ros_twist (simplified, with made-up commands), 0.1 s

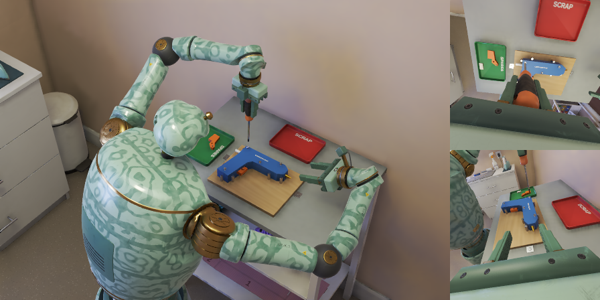R 569 -166 123, -25 88 -40, 96 27 -1, 56. L 532 93 221, 0 0 -100, 17 -99 0, 31. Base. Camera -444 -1042 1514, 44 56 -70, 79 -61 0

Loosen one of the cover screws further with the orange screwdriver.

right_twist: {linear: {x: 0.000, y: 0.000, z: 0.000}, angular: {x: 0.00, y: 0.00, z: 0.00}}
right_gripper: {position: 0.057}
left_twist: {linear: {x: 0.000, y: 0.000, z: 0.000}, angular: {x: 0.00, y: 0.00, z: 0.00}}
left_gripper: {position: 0.000}
cmd_vel: {linear: {x: 0.000, y: 0.000}, angular: {z: 0.00}}
